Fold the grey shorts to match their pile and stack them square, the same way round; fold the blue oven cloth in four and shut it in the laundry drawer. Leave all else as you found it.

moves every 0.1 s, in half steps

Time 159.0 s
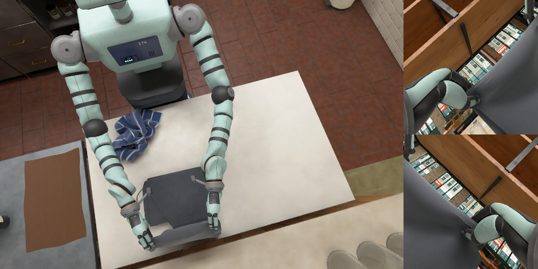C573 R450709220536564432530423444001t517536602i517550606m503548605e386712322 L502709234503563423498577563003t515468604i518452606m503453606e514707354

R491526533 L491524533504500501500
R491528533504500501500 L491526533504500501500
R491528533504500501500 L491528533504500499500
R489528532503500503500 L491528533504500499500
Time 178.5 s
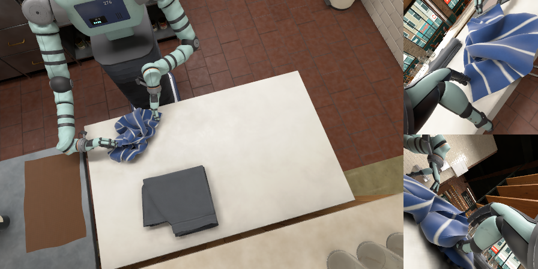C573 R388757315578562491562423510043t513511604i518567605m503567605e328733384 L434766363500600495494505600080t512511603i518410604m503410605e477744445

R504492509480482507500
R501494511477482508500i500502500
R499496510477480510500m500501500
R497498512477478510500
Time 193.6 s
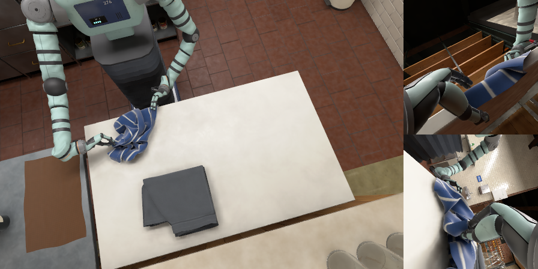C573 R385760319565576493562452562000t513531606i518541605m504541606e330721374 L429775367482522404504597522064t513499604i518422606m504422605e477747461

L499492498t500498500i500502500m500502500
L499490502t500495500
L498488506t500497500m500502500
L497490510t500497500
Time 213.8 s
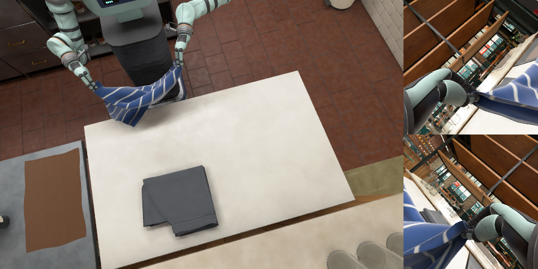C573 R386702362537576447544435438000t513532606i518542605m504540605e336745429 L471702385495576435506565576000t514464604i518457606m504462605e530691481

hold
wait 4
R498498499 L498494501
R503502488500498500500 L495484495496498499500
R506506477 L495472488494494500500
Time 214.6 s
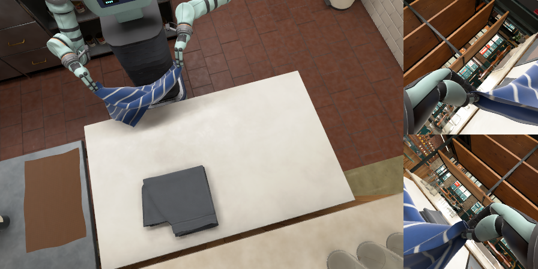C573 R386702361537576447545435438000t513532605i518542605m504540605e336745429 L471701385496575434506566575000t514464604i518457606m504462605e530691480

R508510469500496500500 L492466483491492502500
R511512466 L491462481490492499500
R516514465500496500500 L491458481490492499500
R518514463500494500500 L491454481489490501500
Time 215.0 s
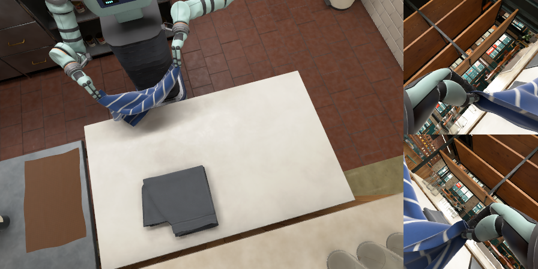C573 R389706353539577449547436439000t513532605i518542605m504540605e336744427 L470693380499571429501571571000t514464605i518458606m504462605e528693473

R520516464 L489454480489490501500
R523518463499496498500 L487452478488490499500
R524520463499494498500e515494490 L487452478488488499500e480500451
R526522466500494500500 L487452478490488499500
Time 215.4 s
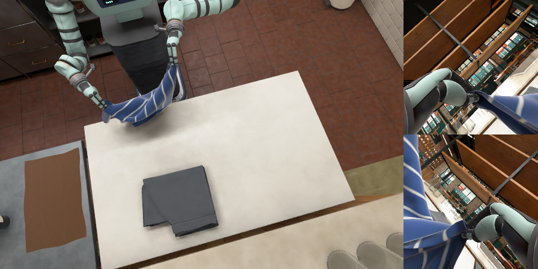C573 R394710345541576450548436441000t513532605i518542605m504540605e338742424 L468684375504566425496575565000t514464605i518458606m504463604e524694463

R527524468500494500500 L487452480490488497500
R529524470e498490483 L485452479490488497500m501509494
R534524474500496500500e491486479 L485454479490488497500
R536526474500494500500 L486456482490488497500
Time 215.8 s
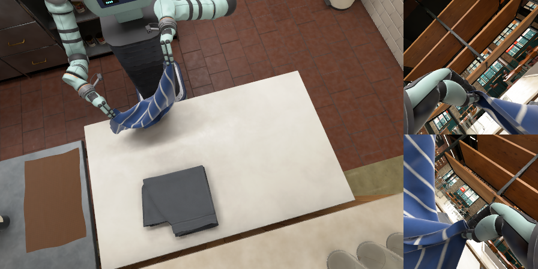C573 R402717337543577452551436443000t513532605i518542605m504540605e338740420 L465673369513560421491580559000t514464605i518458606m503463604e518693452

R539526477498494499500 L486456482492488498500
R544526483498496499500 L486458482492488498500
R545526485500496500500 L488462484492488498500
R547524488500496500500e505486481 L487464486492490498500
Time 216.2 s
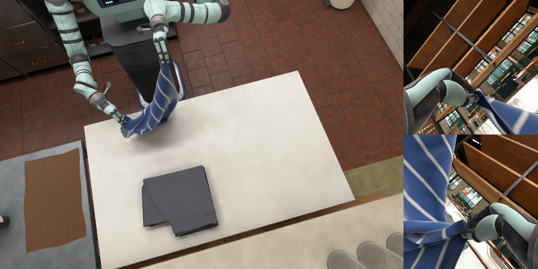C573 R410723332544577454553436445000t513532605i518542605m504540605e343738418 L463665365520555419487583554000t514464605i518458606m503463604e511692442

R544524491500496500500e503486482 L487466488492492498500
R541524493e516490488 L487468488494492498500
R540522496499498498500e514488487 L488472491496490499500
R538518498499496498500e506486485 L489474493496492501500
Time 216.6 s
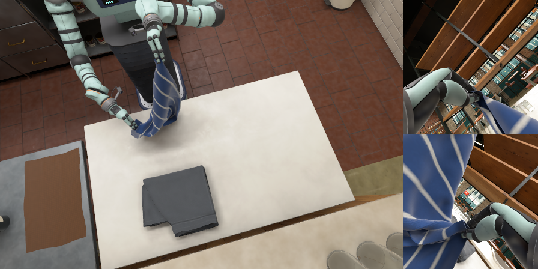C573 R421729330546576455554436446000t513532605i518542605m504540605e344736414 L461658361527552419484586549000t514464605i518458606m503463604e505690436

R534516499e512488487 L491478494496494501500
R529516500500498500500 L493482496496494499500
R518508503 L496488499
hold
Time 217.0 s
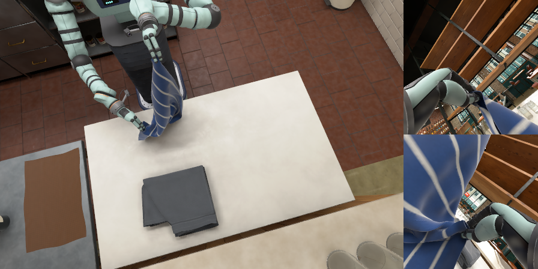C573 R428733329547576456555435447000t513532605i518542605m504540605e347734413 L460655360531550419482587547000t514464605i518458606m503463604e502689433

L497496503
hold
hold
hold
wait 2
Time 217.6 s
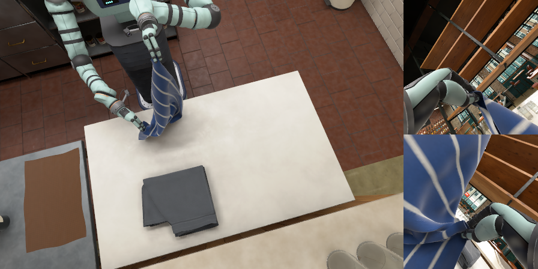C573 R427733329547576456555435447000t513532605i518542605m504540605e347734413 L459654360531550419483587547000t514464605i518458606m503463604e502689433

hold
hold
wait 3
Rt504533482i497479488m500491494
Rt501519491i499492495m499500497
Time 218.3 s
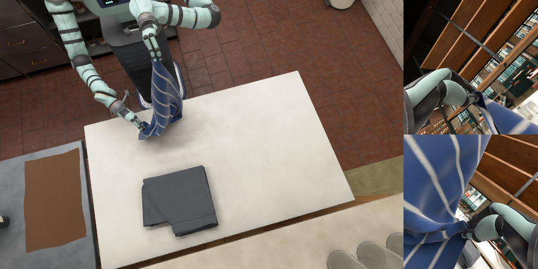C573 R427733329547576456555435447000t513532605i518542605m504540605e347734413 L459654360531550419483587547000t514464605i518458606m503463604e502689433

Rt500501498i500507500m499510500
Rt499493499i499511500m500512500
Rt499492500i499510500m500512501
Rm500506501
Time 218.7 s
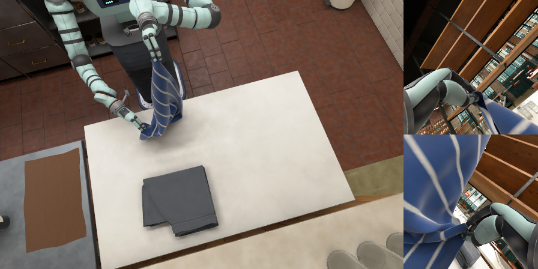C573 R427733329547576456555435447011t513528604i518552605m503552605e347734413 L459654360531550419483587547000t514464605i518458606m503463604e502689433

Rt500497500i500502500
Rm500499500
Rt500495500i500504500m500504500
Rt500492500i500507500m500507500
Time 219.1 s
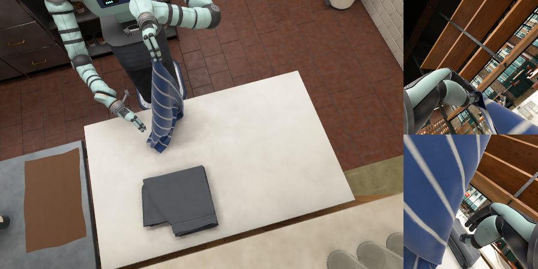C573 R427733329547576456555435447017t513525604i518555605m503554605e347734413 L459654360531550419483587547000t514464605i518458606m503463604e502689433

Rt500493500i500506500
hold
hold
hold
